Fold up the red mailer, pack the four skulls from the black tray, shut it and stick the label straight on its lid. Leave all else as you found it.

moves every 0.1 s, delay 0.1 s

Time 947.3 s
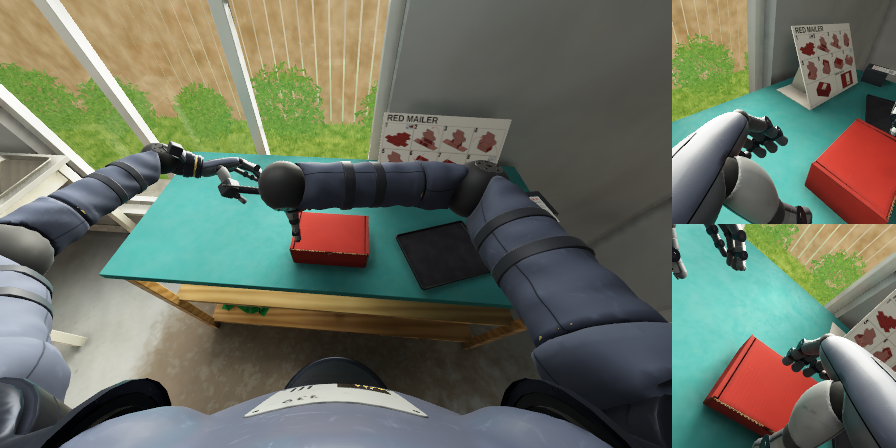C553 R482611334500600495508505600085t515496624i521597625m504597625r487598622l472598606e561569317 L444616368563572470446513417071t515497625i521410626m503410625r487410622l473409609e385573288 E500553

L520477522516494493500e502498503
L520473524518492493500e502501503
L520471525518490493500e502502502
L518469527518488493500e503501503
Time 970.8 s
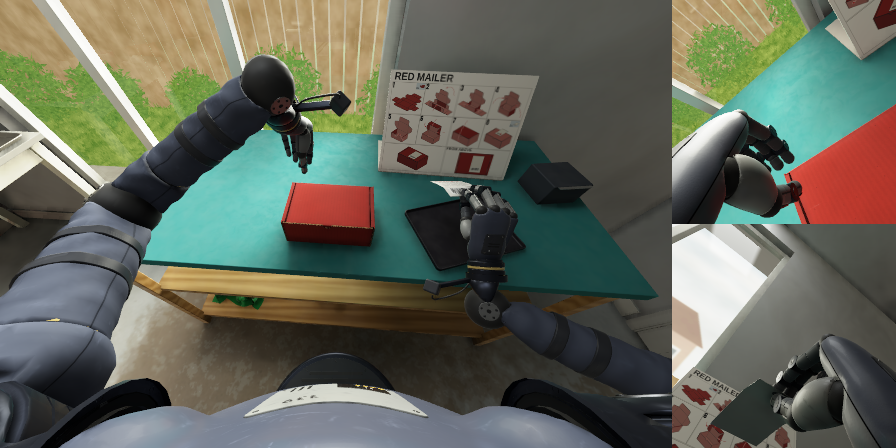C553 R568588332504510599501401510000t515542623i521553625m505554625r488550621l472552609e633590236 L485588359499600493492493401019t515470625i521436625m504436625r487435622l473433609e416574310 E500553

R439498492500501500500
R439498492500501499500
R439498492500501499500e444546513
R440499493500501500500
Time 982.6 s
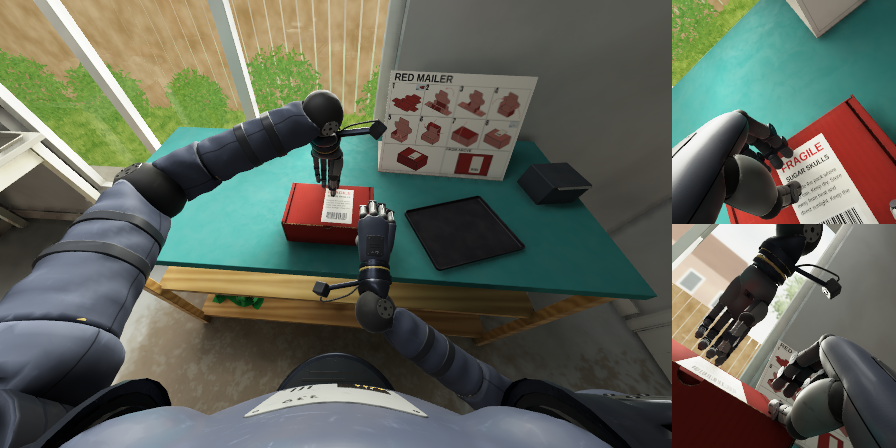C553 R520607335505547588504412547010t515535623i521560626m504560626r488561621l472563609e584633243 L501606357498596471493471404024t515470624i521429627m504435625r487435622l473433609e428568316 E500553

hold
hold
L500501502
Rt500476503 L500502503
hold
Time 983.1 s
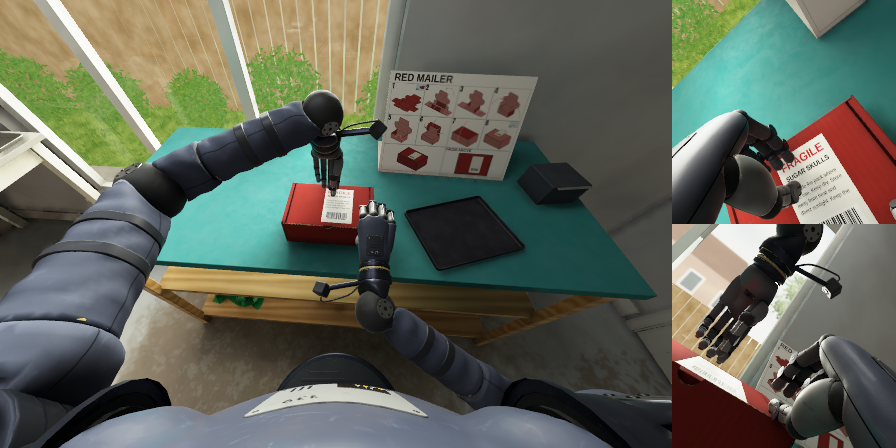C553 R520607335505547588504412547009t516536623i521560626m504560626r488561621l472563609e584633243 L501606357498596472493472404020t515470624i521436625m504436625r487435622l473433609e428568316 E500553

Rt500477503 L500502502
hold
L500501502
R502509503t500473501i500505500m500505500r500504500l501504500 L500498502e499494501
R509497502t500468500i500508500m500508500r500507500l501507500 L500486502
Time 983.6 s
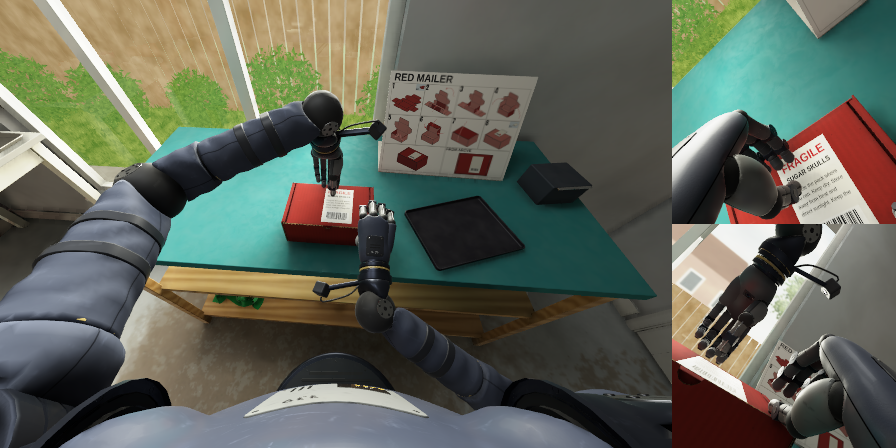C553 R520607335505547588504412547009t516536624i521560626m504560626r488561621l472563609e584633243 L501606358498596472493472404020t515470624i521436625m504436625r487435622l473433609e428569316 E500553

R516485501t499470501i500504500m500504500r500504500l500503500 L495476501501500500500t500503500i500497500m500497500r500497500l500497500
R520477501t496468498i500509500m500509500r500509500l500509500 L481476498504500500500
R520472499t496479498 L466481495506500500500t500506500i500495500m500495500r500494500l500495500
R518469498t497484496i500514500m500515500r500513500l501513500 L452485493508500499500t500505500i500495500m500495500r500495500l500495500
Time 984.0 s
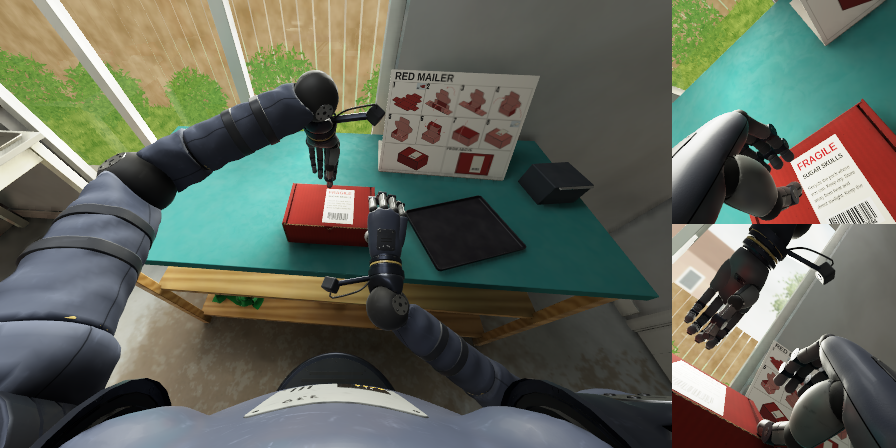C553 R526601335506548588503412548044t517508625i521567626m504567626r488567621l472569610e587631243 L497598357498597474493474404024t515472624i521434625m504434625r487433622l473431609e424563315 E500553

R516473498t499503500i500512500m500512500r500513500l500512500 L445487492509500499500t500505500m500495500r500495500l500495500
R509484499t500512502m500509500r500510500 L444488492509500499500t500506500i500494500m500494500r500495500l500494500
Rt500515503 L445488492510500500500r500496500e448496466
Rt500510501 L444489492510500500500t500507500i500493500m500493500r500493500l500494500e450495461
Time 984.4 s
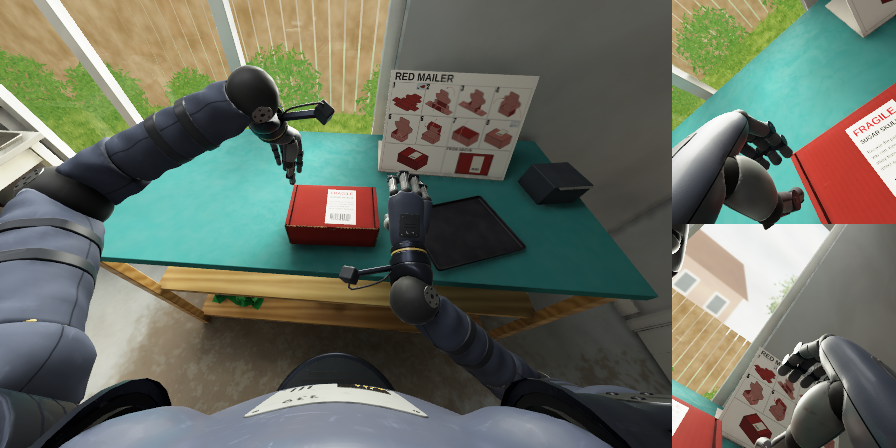C553 R533590334506547588503412547066t515501623i521581626m504582626r487582621l472584610e592629247 L475591355499599488493488401035t515478624i521428625m504428625r487427622l473425609e402563305 E500553

L444488492509500499500t500504500i500496500m500496500r500496500e454497457
L444489491509500499500t500508500i500493500m500493500r500492500l500495500e457497452
L450490492508500500500l500495500
L472494496505500500500
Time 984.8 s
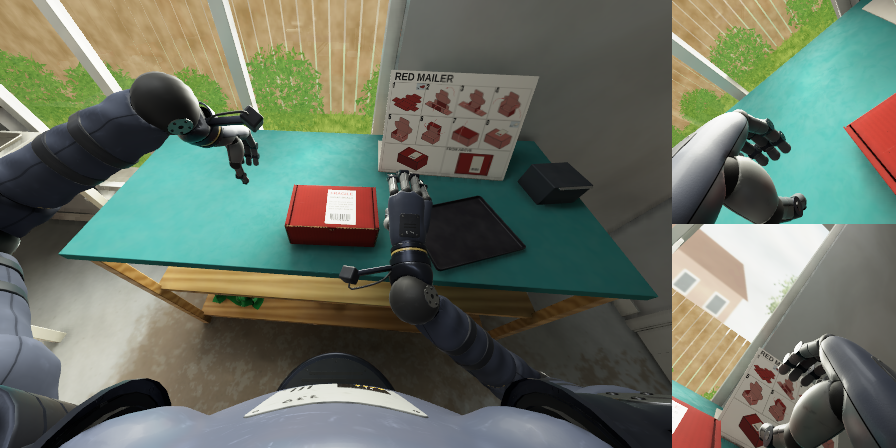C553 R533590334506547588503412547057t515511624i521582626m504582626r487583621l472585610e592629247 L450586352500600504493504400048t515485624i521421625m504421625r487421622l473419609e381562285 E500553

R501500500 L492498499
L501501501
hold
L500500500
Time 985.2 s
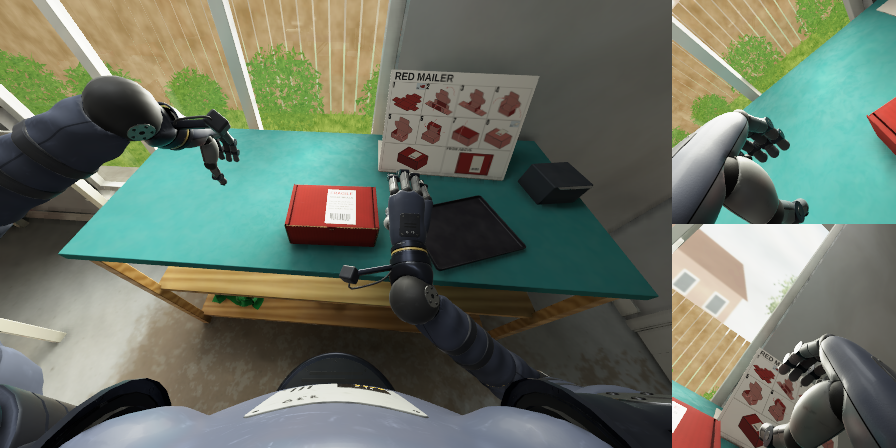C553 R533590334506547588503412547057t515511624i521582626m504582626r487584621l472585610e592629247 L442584351501600508493508401057t515489624i521418625m504418625r487416622l473415609e376561278 E500553

hold
R500500499 L500499499
R500500499 L500499498
hold
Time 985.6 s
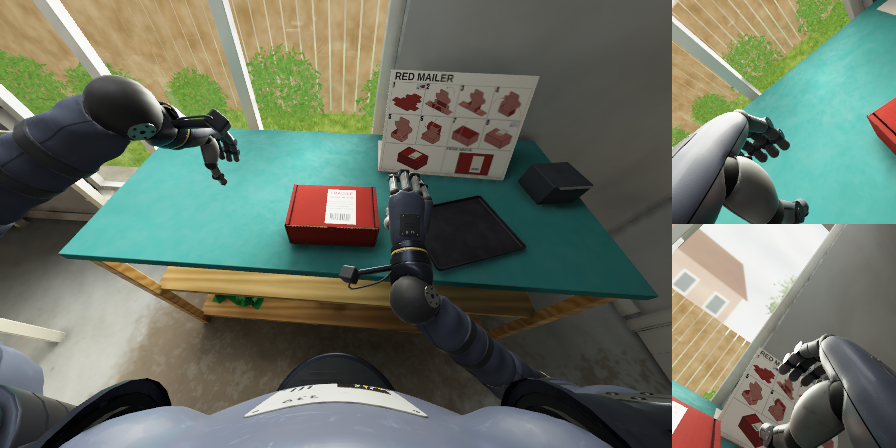C553 R533590334506547588503412547057t515511624i521582626m504582626r487584621l472585610e592629247 L442584351500600508493508401057t515489624i521418625m504418625r487416622l473415609e376561278 E500553

R500499499
hold
hold
hold
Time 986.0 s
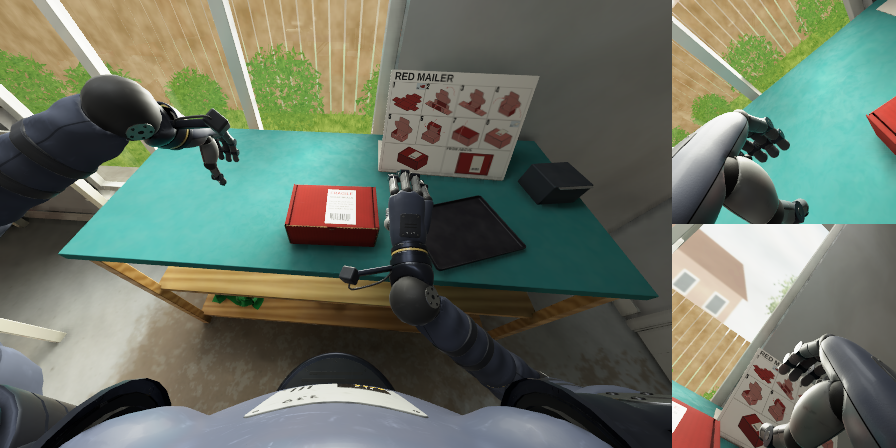C553 R533589334506547588503412547057t515511624i521582626m504582626r487584621l472585610e592629247 L442584350500600508493508401057t515489624i521418625m504418625r487416622l473415609e376561278 E500553

hold
hold
hold
hold
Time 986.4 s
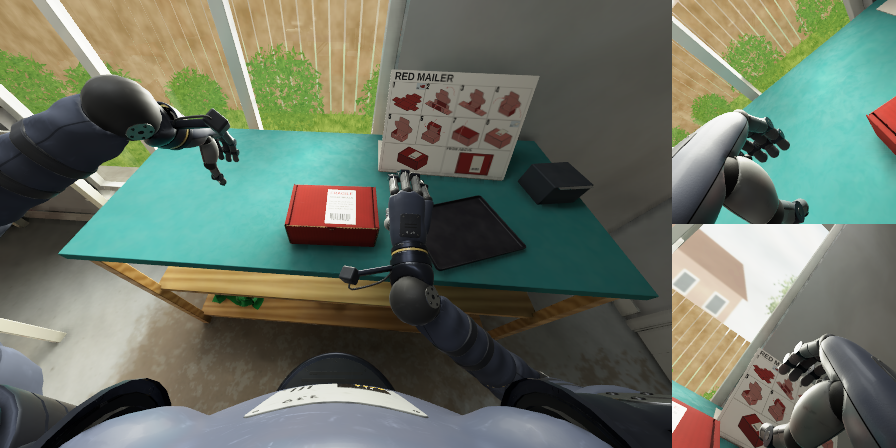C553 R533589334506547588503412547057t515511624i521582626m504582626r487584621l472585610e592629247 L442584350500600508493508401057t515489624i521418625m504418625r487416622l473415609e376561278 E500553

hold
hold
hold
hold
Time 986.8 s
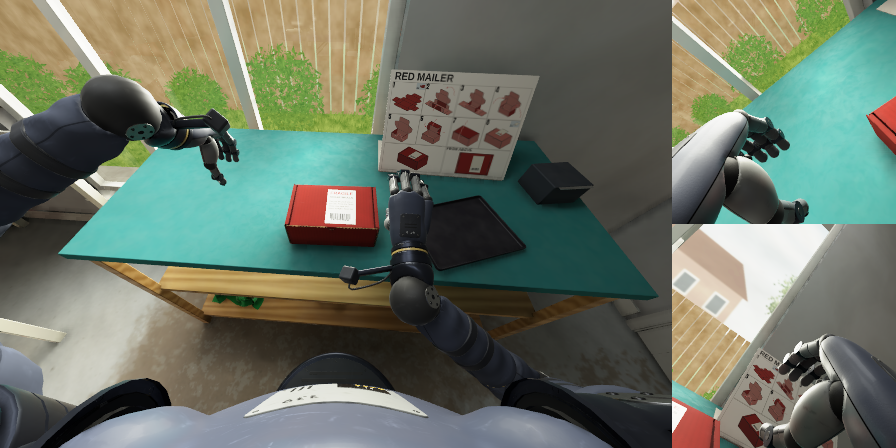C553 R533589334506547588503412547057t515511624i521582626m504582626r487584621l472585610e592629247 L442584350500600508493508401057t515489624i521418625m504418625r487416622l473415609e376561278 E500553

done
